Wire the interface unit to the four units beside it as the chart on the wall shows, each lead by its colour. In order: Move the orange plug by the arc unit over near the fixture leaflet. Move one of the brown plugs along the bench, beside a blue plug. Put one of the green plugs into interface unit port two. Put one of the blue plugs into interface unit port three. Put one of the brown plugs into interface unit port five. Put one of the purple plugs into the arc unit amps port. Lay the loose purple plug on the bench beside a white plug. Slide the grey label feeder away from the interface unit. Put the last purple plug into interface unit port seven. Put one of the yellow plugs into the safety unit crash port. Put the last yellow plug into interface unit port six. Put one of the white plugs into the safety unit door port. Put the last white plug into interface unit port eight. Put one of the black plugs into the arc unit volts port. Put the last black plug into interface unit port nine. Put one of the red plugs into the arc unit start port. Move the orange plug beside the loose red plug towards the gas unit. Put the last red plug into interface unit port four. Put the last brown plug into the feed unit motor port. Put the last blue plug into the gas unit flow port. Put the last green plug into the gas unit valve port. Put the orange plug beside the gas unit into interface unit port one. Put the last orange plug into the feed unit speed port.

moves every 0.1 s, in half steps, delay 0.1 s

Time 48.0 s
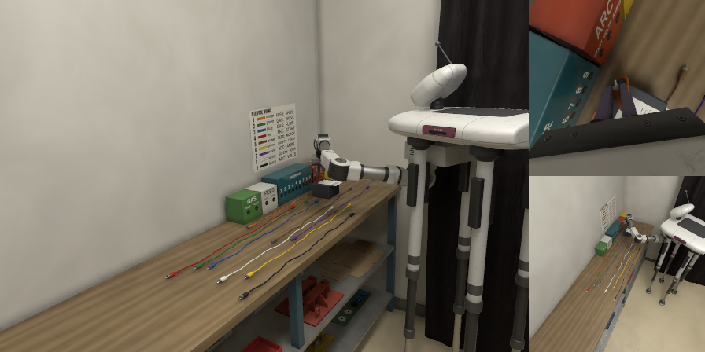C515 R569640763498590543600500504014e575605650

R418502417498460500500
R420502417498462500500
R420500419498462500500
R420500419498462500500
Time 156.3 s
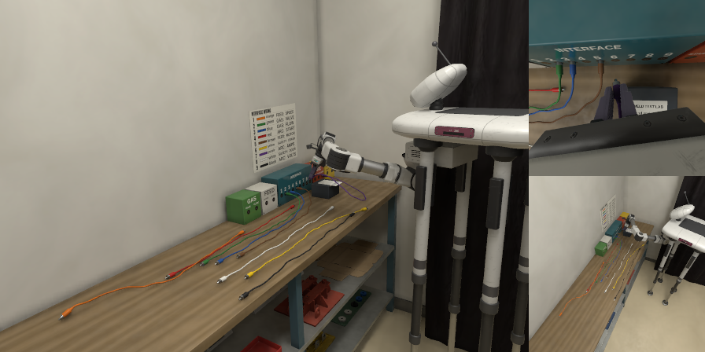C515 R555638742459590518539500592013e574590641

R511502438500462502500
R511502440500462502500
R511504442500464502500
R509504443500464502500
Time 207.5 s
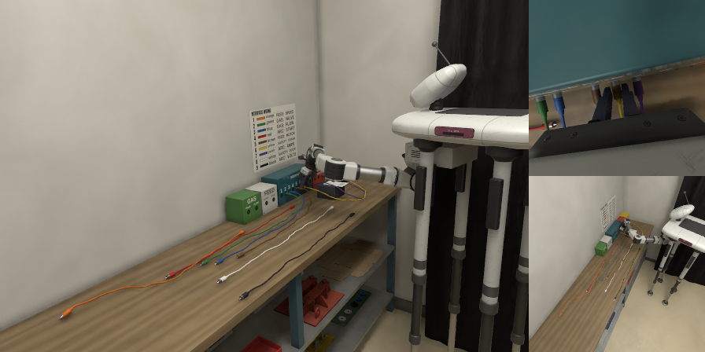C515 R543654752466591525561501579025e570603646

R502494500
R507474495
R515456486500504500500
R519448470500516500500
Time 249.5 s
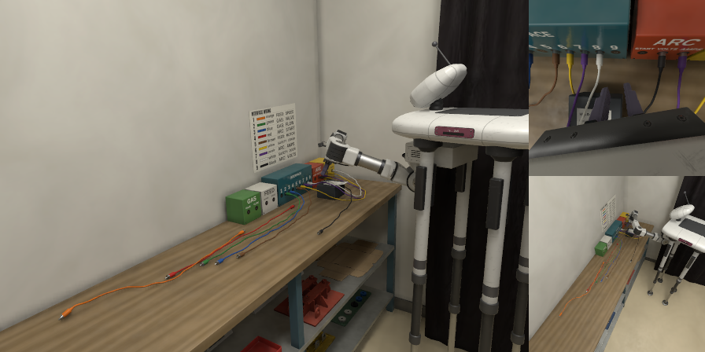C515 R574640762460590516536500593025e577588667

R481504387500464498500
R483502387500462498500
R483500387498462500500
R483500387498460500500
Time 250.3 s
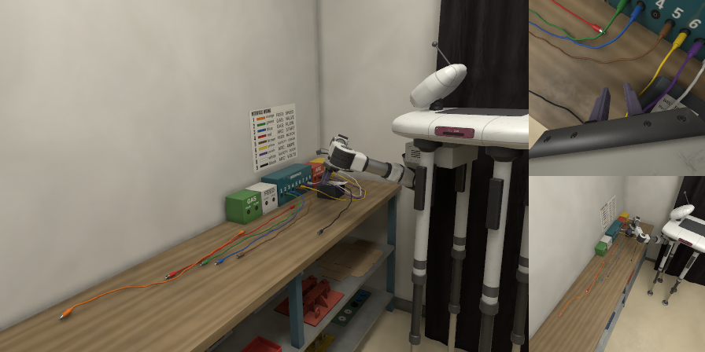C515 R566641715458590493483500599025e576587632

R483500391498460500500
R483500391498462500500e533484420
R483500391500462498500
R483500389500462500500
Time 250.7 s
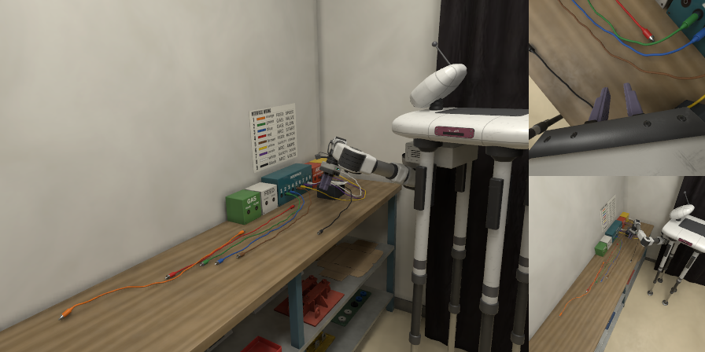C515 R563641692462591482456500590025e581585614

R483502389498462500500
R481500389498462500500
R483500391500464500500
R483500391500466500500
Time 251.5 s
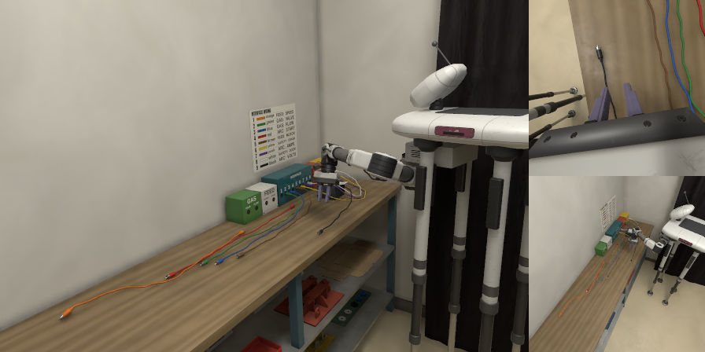C515 R556641645477591465417500555025e602586583

R485526409498474500500
R489542441498480500500
R495544470500486500500
R499534490500494500500
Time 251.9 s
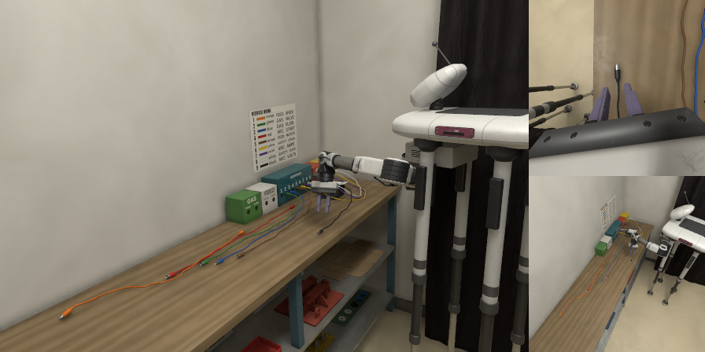C515 R553648628483591461408500540025e611589574

R500518498
R500510500
hold
hold
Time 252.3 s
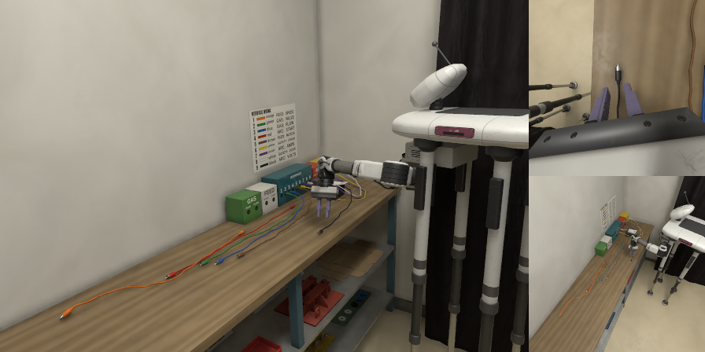C515 R553651628484591461408500539025e610592574

hold
R493510489500496500507
R487522477500492500500
R482536470500488500500
R482546470500486500500e495528494
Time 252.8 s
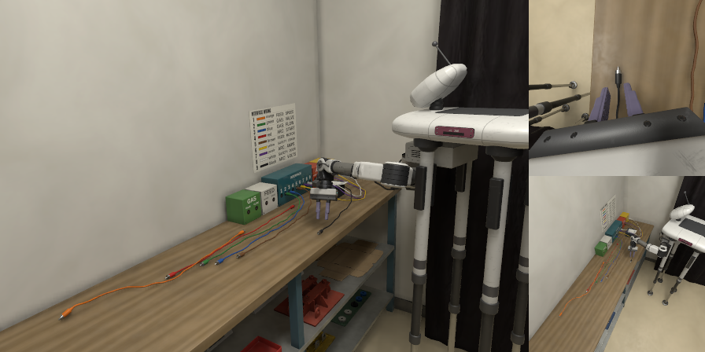C515 R551654625485591461406500535028e611594573

R487548477500490500500e494528497
R493540489e496524496
R500528496
R500518500
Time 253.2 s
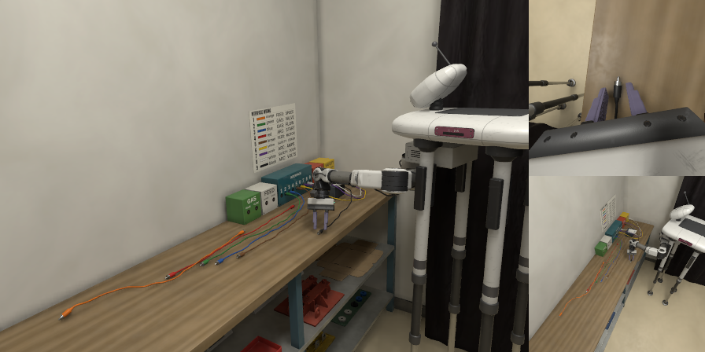C515 R549663621488591460404500530032e610598572

R500510500
R500506500
hold
hold
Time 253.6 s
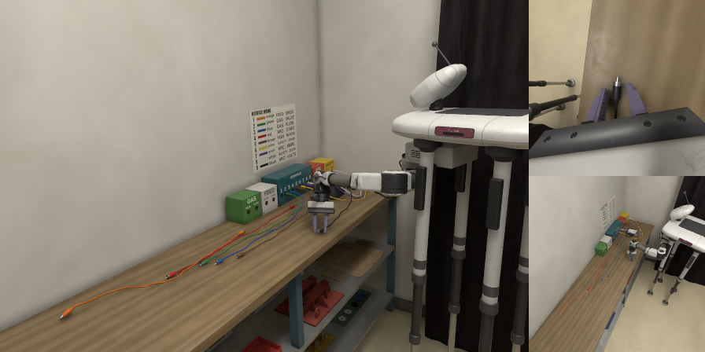C515 R549666621487591460405500530032e610600572

R500500500500500500468
hold
hold
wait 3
R500498500
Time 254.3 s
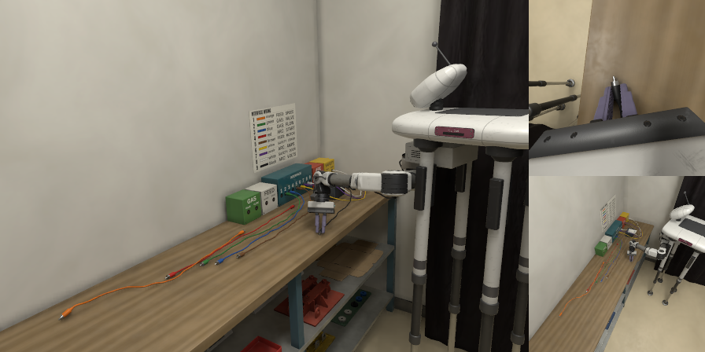C515 R549666621487591460405500530014e610600572

R498476502
R496450504500502500500
R497422512500510500500
R498408520500520500500
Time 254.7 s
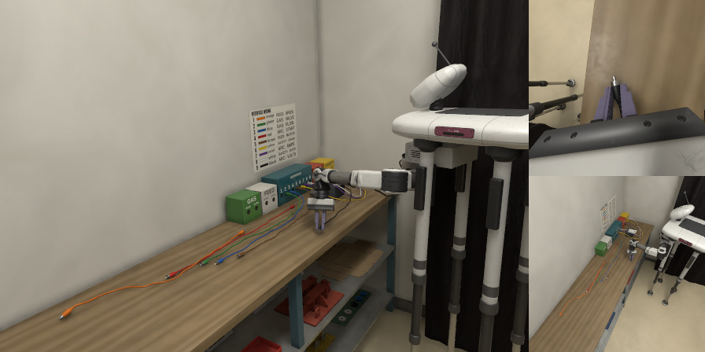C515 R548660621487591460405500530014e610597572

R509406539500526500500
R519416558500528500500
R531436577498528500500
R538454588498530498500
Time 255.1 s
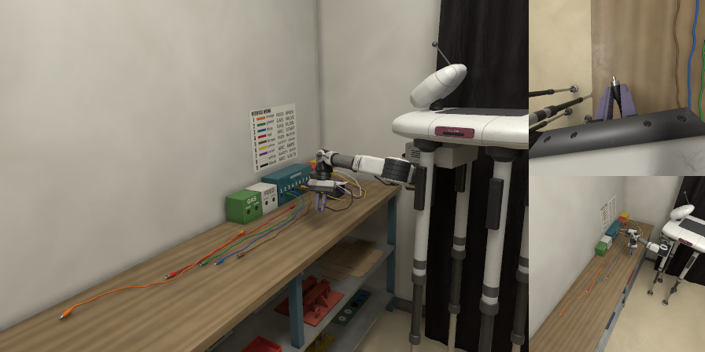C515 R550641629480591463411499546014e611588575

R545466593500532498500e465488532
R545470595502532500500e458504533
R545472595502532500500e456498541
R547474597500534498500e455490549
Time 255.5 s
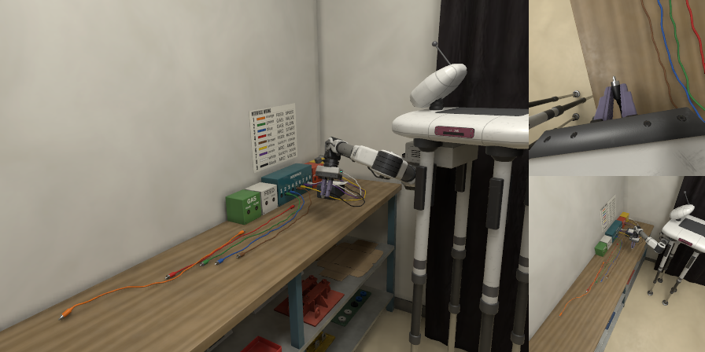C515 R559633648472590468424500565014e605584582

R547472597500534500500e450494556
R547472597500534500500e453490560
R547474597500536498500e449496568
R545472597500536498500e452494574
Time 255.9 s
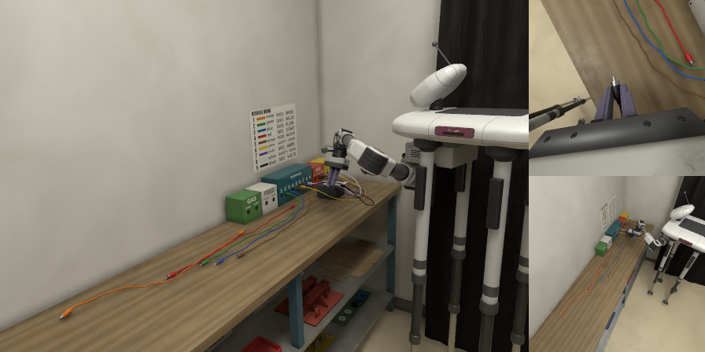C515 R569627669465590475443500582014e595582593

R545472597502536500500e451500580
R543474598502536500500e458496585
R540480602500538500500e475476583
R532484607500538500500e486466586
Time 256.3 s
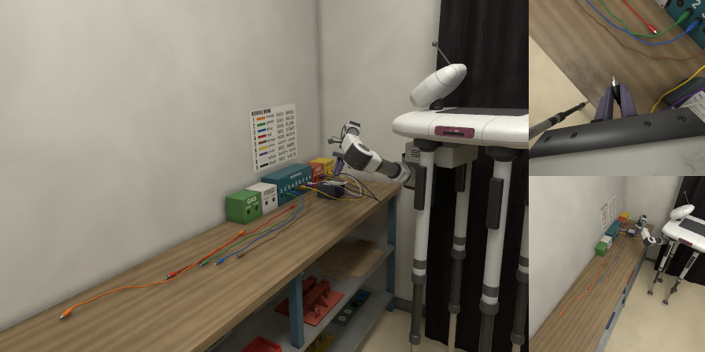C515 R579621690460590486467500594014e584581611

R525490610502538500500
R515496611502536500500e478500589
R505504612502536500500e475520594
R499510613500536500500e478522589
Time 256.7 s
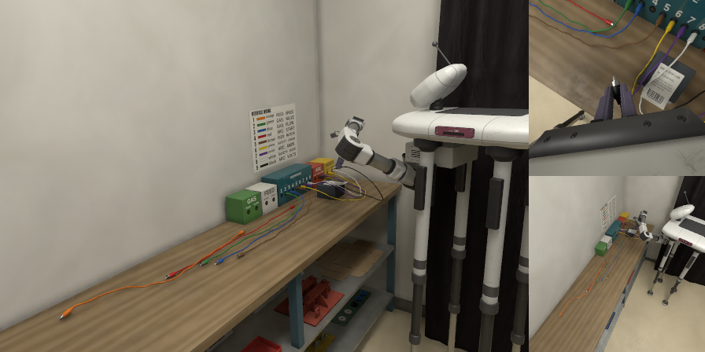C515 R585619713458590497494501600014e581577630

R495512613500536500500e486518584
R493514614502536500500
R485518610502534500500
R476526605502534500500
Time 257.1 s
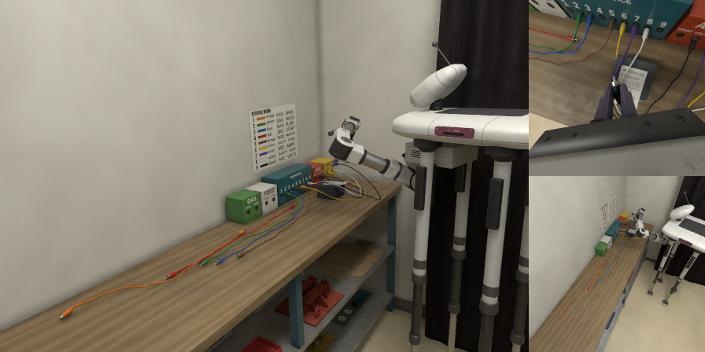C515 R585621737459591507520501598014e577581649

R461536597502532500500
R448544589502532502500
R436554574502530502500
R430562560502528500500
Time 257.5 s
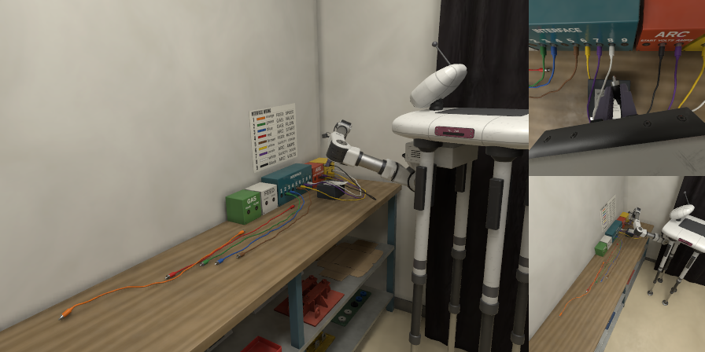C515 R578628758462591517543501590014e576587661

R435576548502526500500
R446586536502524502500
R464584522502514502500
R481570510
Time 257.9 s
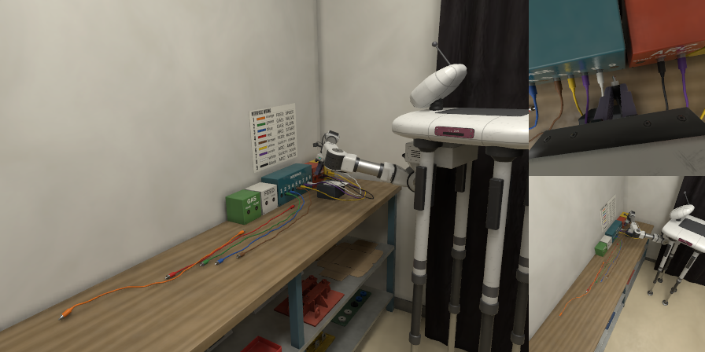C515 R565645770466591525561501579014e573600665

R492548503
R496528500
R498516498
hold
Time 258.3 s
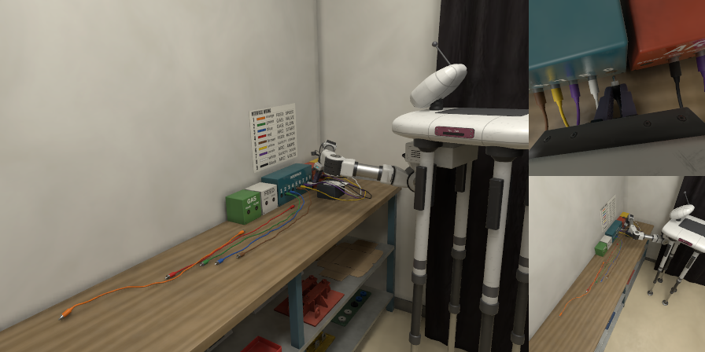C515 R563654771467591526561500579014e573603666

hold
hold
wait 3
R496500502
R494496503
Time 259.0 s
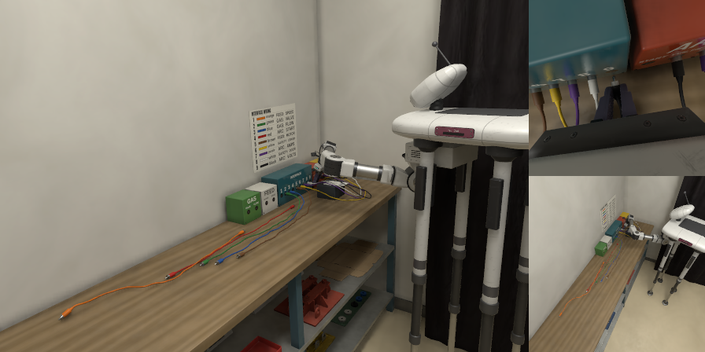C515 R563654771466591526561500579014e572604665

R493496505
R491498507
R491500507
R491500507
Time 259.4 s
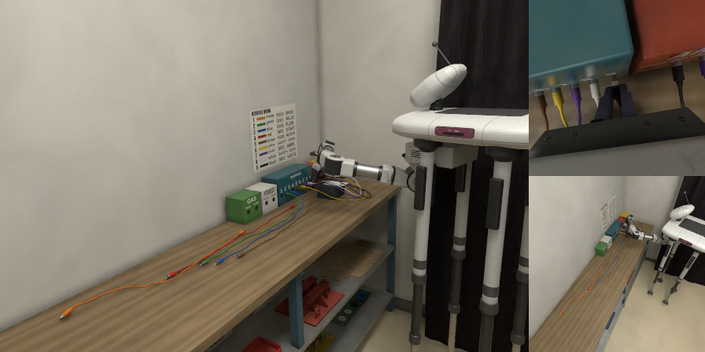C515 R562654772467591526561500579014e573604666

R489500507
R487500510
R485500512
R483500512
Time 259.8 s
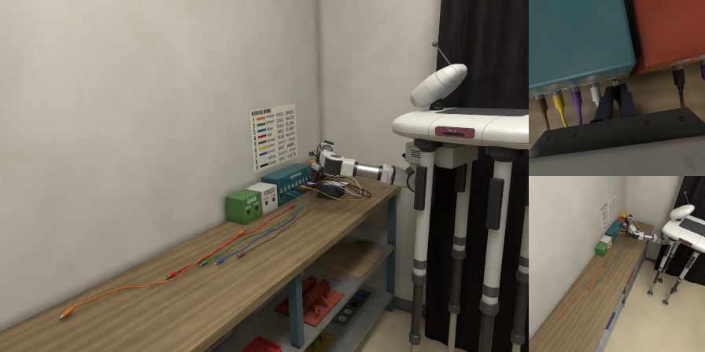C515 R560654773467591525561501579014e573604667

R483500512
R500502500500500500500
R500500502502500502500
hold
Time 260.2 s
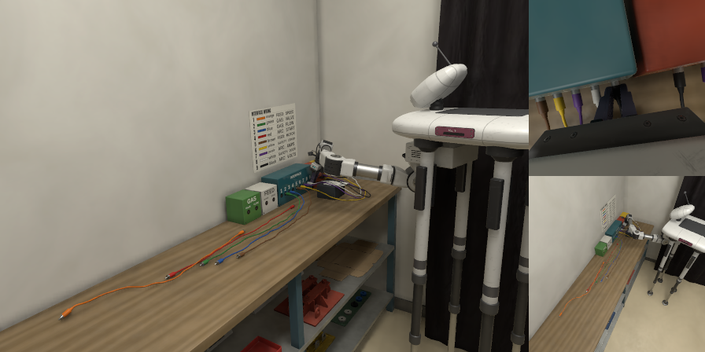C515 R560654773467591525561501579014e573604668

R498500502
hold
hold
R500500500502500504500
R502500500
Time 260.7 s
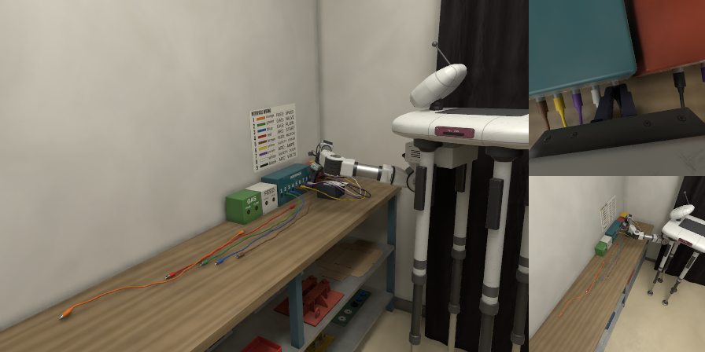C515 R560654773467591525561501579014e573604668

hold
hold
R502500500500500500514
R502500500500500500512
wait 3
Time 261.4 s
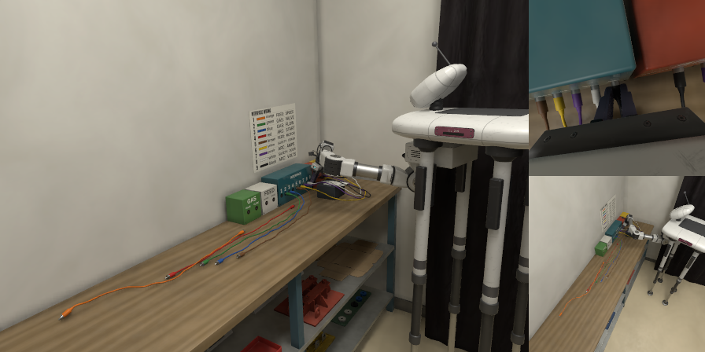C515 R560654773466590526561501579025e573604668

hold
R502488496
R507466491
R505448477500508500500
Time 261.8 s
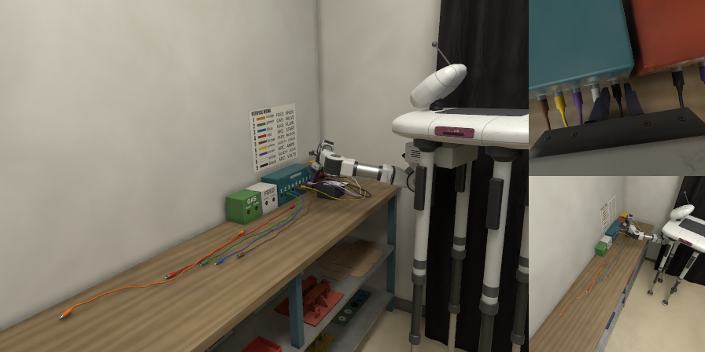C515 R560652773466590526561501579026e573603667

R495444456500520498500
R483454440500530498500
R474472433500534500500
R468488433500536500500
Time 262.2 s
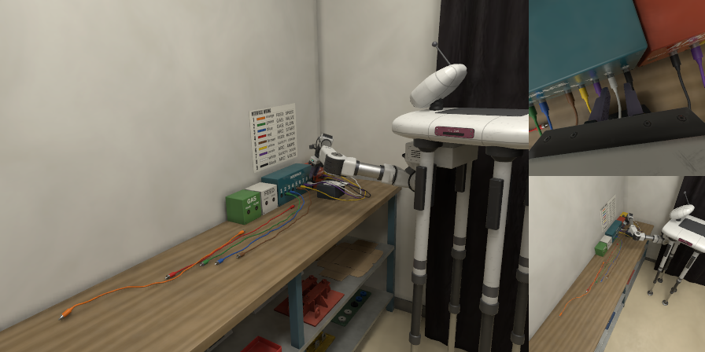C515 R559641763471590531573500568026e572599657

R466496435500538498500
R466498435500538498500
R467500437500536500500
R467500441500536500500
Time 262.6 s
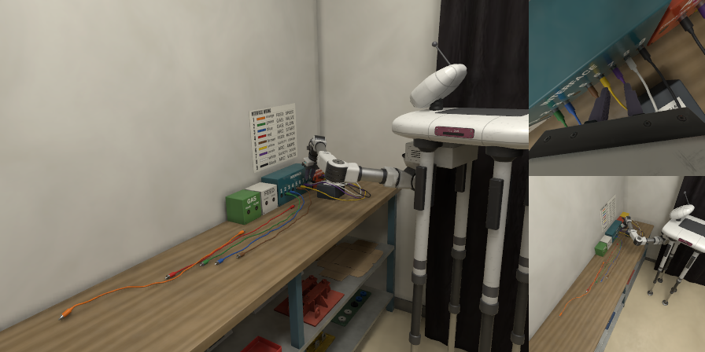C515 R551640747481590538590500543026e570605636

R469502441500538500500
R469502441500538500500
R469500441498538498500
R469500443498538498500
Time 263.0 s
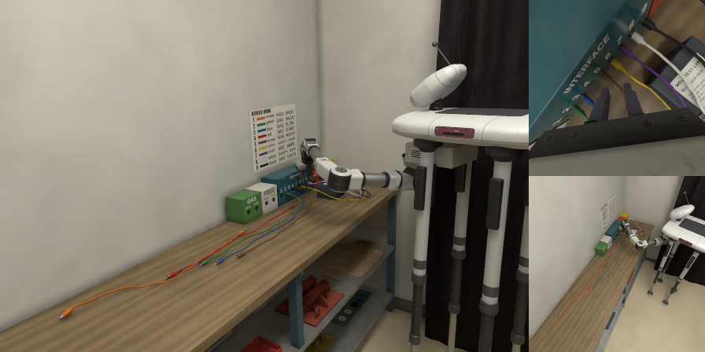C515 R545641736491590542598500520026e571609627

R469500443500536500500
R469502441500536500500
R469500441500538500500
R467502441500538500500
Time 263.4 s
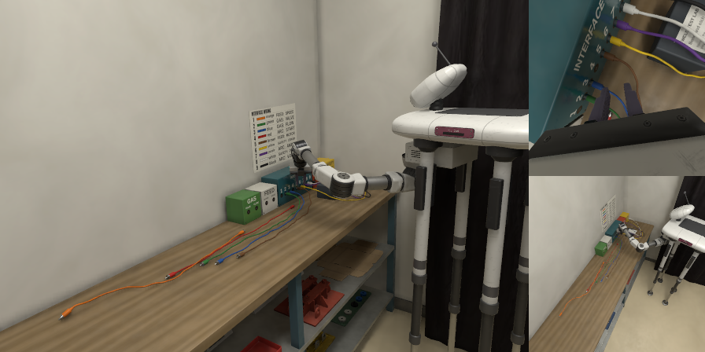C515 R537640722505591542599500489026e572614620

R467502441500538500500
R469500439500536500500
R468502435500536500500
R466510433500538500500
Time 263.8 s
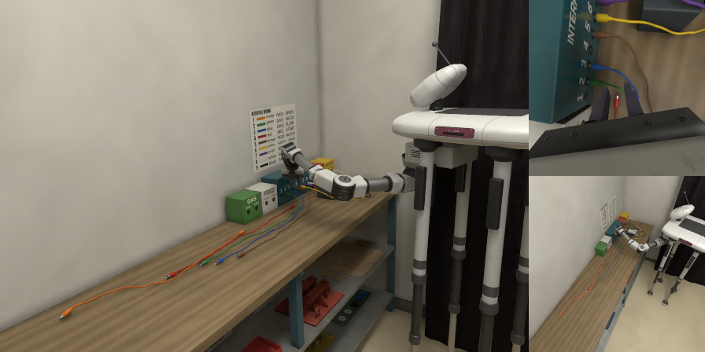C515 R531641711514591540594500466026e573616618

R464518434500538500500
R470530445498534500500
R480542464498526500500
R490542483498516500500
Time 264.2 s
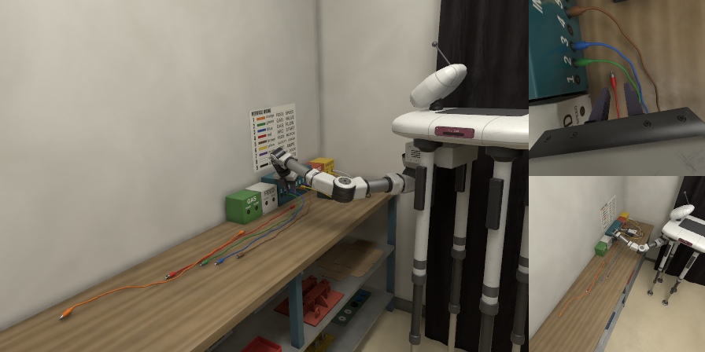C515 R524645698525591535582500443026e573618618

R497530492
R500516498500502500500
R500508500
hold
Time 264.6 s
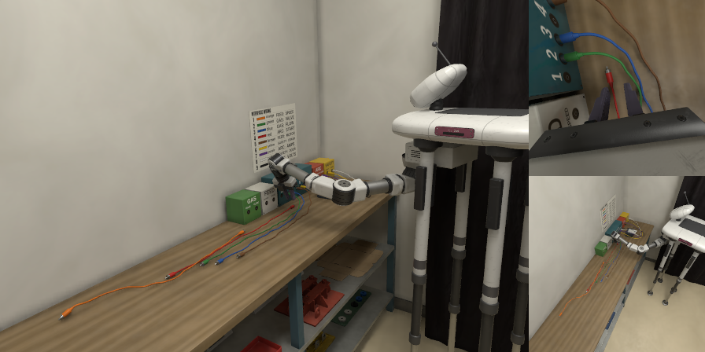C515 R524651697526591533579499439026e573621618

hold
R500500500
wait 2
R502510514500498502500
R505522528500496502500
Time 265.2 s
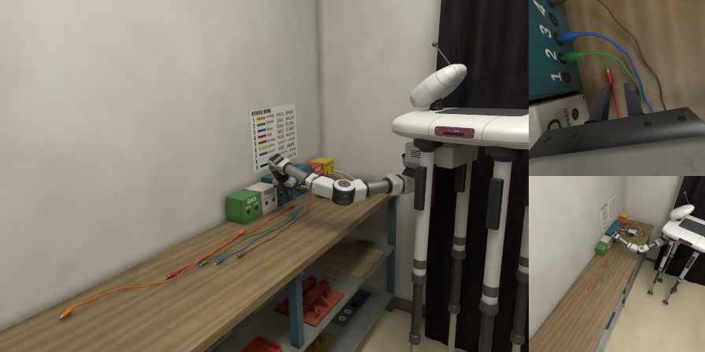C515 R524652698526591533579500439026e573621618

R506536538500494502500
R507546540500494500500
R503548530500496500500
R502542516
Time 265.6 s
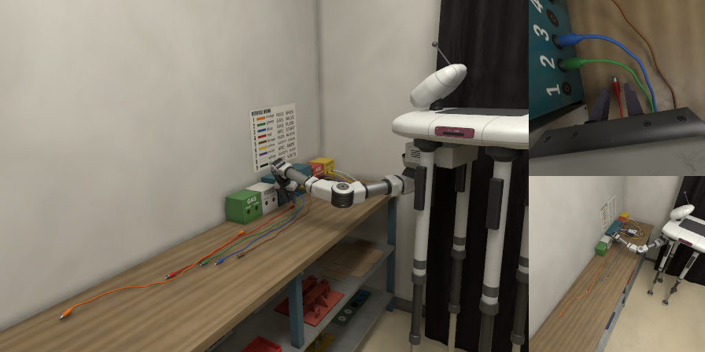C515 R525660705524591534581500442026e572625620

R500530504
R500518500
R500510500
R500506500
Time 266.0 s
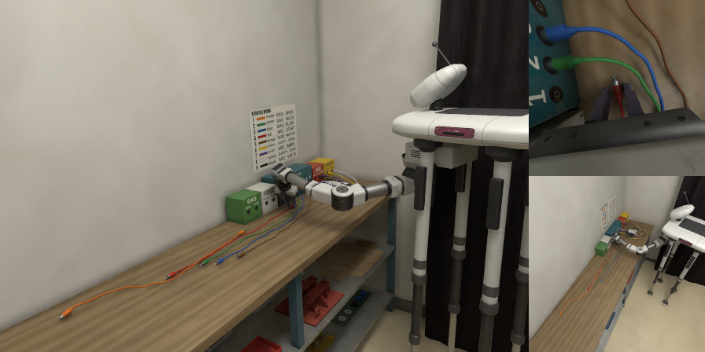C515 R525665706524591534582500442026e572628621

hold
hold
R500502500500500500474
hold
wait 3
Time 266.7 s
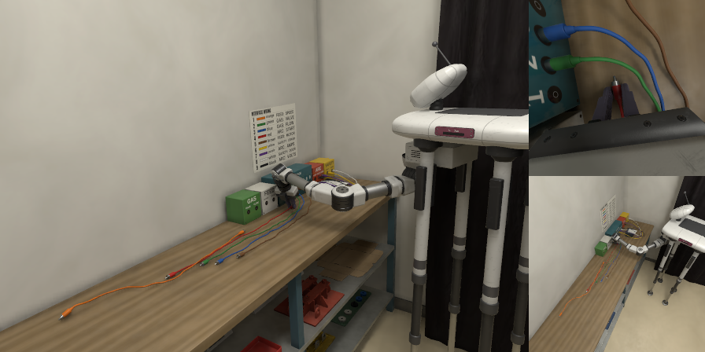C515 R525666706524591534582500442014e572628621

hold
R493494493
R483480478
R485452472
R498420480500498500500
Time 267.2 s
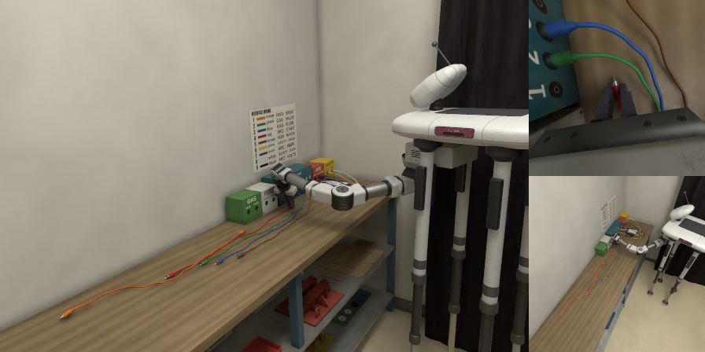C515 R524664704524591534582500442013e572627620

R511398489500492500500
R519392494500482500500
R525396505500474500500
R533402524500470500500
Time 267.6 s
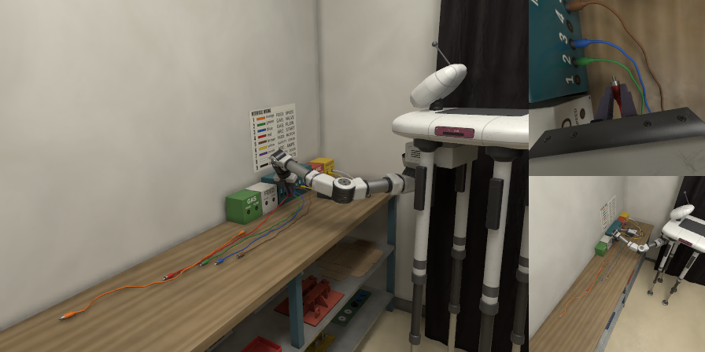C515 R525645701521591536585501448013e573618617

R543418545500468500500
R556440564500466500500
R563458579502466500500
R564472585502464500500
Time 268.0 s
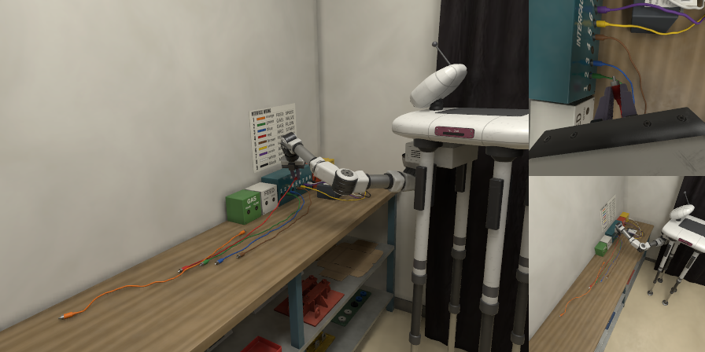C515 R534627709512591539595501469013e574608617

R564480587500464498500
R566480587500464498500
R566480587502462500500
R566482585502462500500e498462551
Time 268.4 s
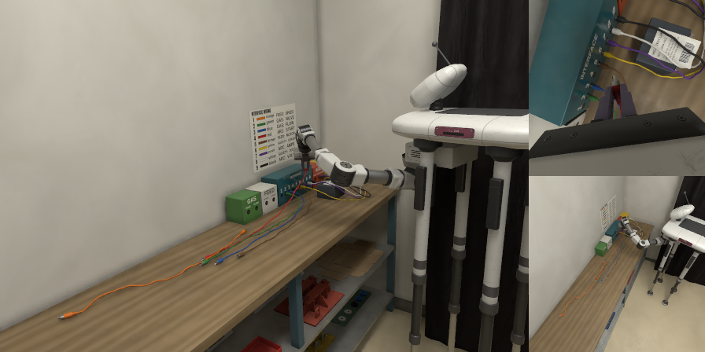C515 R550621730500591541600501499013e573598625

R566482585502462500500e501456560
R566482585500462500500e506450566
R566480585500462500500e511446575
R566480585500462500500e508466588
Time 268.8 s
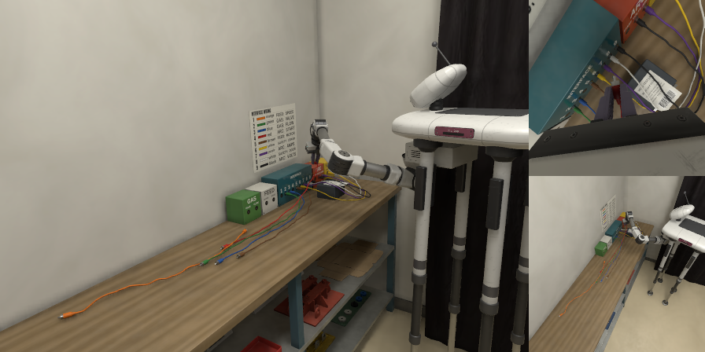C515 R562618746490591541597501523013e574591635

R564484585502464500500e507482598
R562494587502464500500e510496606
R554518580500464500500e510512602
R540552568500466500500
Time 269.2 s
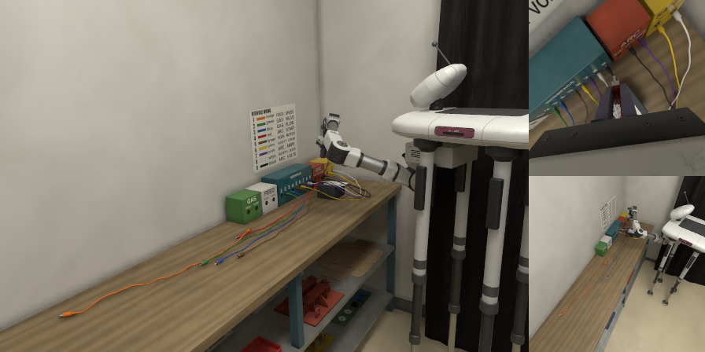C515 R576615764479591537587500548013e576586656

R520582552500466502500
R502600532502468502500
R488606519502470500500
R478608517500472500500
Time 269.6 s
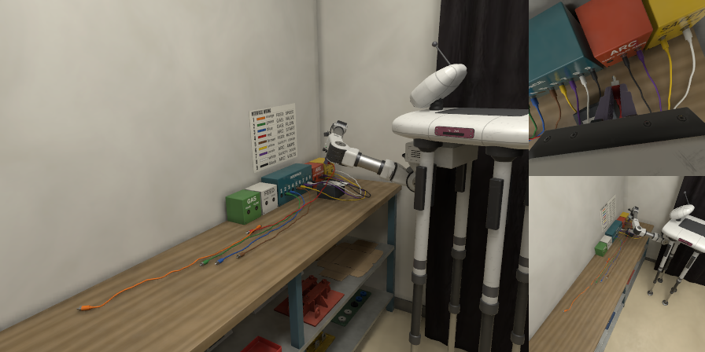C515 R581630775470590531573501569013e577590670

R476596519500478500500
R474576519
R476550517
R482524514
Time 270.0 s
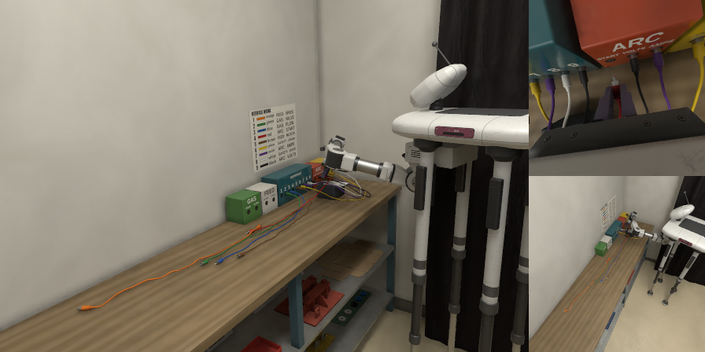C515 R576651779466590526562501579013e576599675

R489508509
R493500505
hold
hold
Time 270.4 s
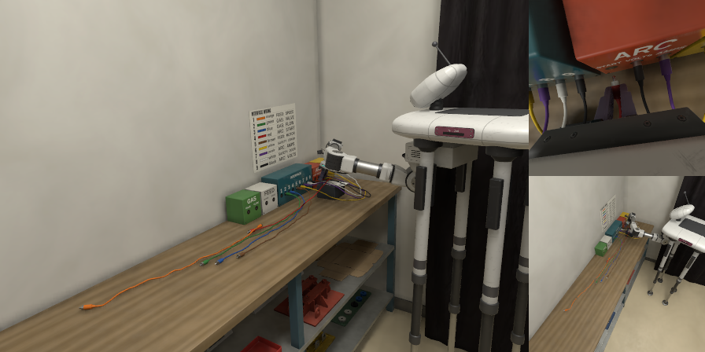C515 R573654781466590526562500579013e577601677

hold
R500500500
R496500502
R493500505500498500500
R491500507
